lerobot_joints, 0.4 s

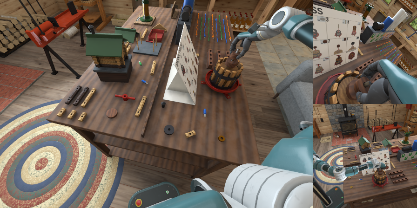R joints 110 74 -117 59 110 -51 -17, 574 -589 234, 0 3 -100, 100 -6 0, 32, tips 16 23 124, 24 69 126, 6 70 124, -10 43 56, -22 42 51. Torso joints 720. Base. Camera 123 -28 631, 55 -17 -82, -29 -96 0
{"j1.pos": 110.2, "j2.pos": 74.5, "j3.pos": -116.9, "j4.pos": 59.4, "j5.pos": 110.3, "j6.pos": -50.7, "j7.pos": -17.4, "grip.pos": 33, "thumb_x.pos": 16.2, "thumb_y.pos": 22.7, "thumb_z.pos": 124.3, "index_x.pos": 24.1, "index_y.pos": 68.7, "index_z.pos": 125.6, "middle_x.pos": 6.0, "middle_y.pos": 70.2, "middle_z.pos": 124.5, "ring_x.pos": -10.1, "ring_y.pos": 42.7, "ring_z.pos": 55.9, "little_x.pos": -22.1, "little_y.pos": 41.7, "little_z.pos": 50.7, "t1.pos": 720.1, "forward.pos": 0.0, "left.pos": 0.0, "turn_left.pos": 0.0}

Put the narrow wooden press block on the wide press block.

{"j1.pos": 109.8, "j2.pos": 74.3, "j3.pos": -120.6, "j4.pos": 59.7, "j5.pos": 113.2, "j6.pos": -47.1, "j7.pos": -18.6, "grip.pos": 38, "thumb_x.pos": 15.9, "thumb_y.pos": 20.2, "thumb_z.pos": 124.5, "index_x.pos": 24.6, "index_y.pos": 71.3, "index_z.pos": 125.4, "middle_x.pos": 6.0, "middle_y.pos": 72.9, "middle_z.pos": 124.6, "ring_x.pos": -10.6, "ring_y.pos": 42.2, "ring_z.pos": 56.5, "little_x.pos": -21.8, "little_y.pos": 41.7, "little_z.pos": 50.6, "t1.pos": 720.2, "forward.pos": 0.1, "left.pos": 0.1, "turn_left.pos": 0.0}
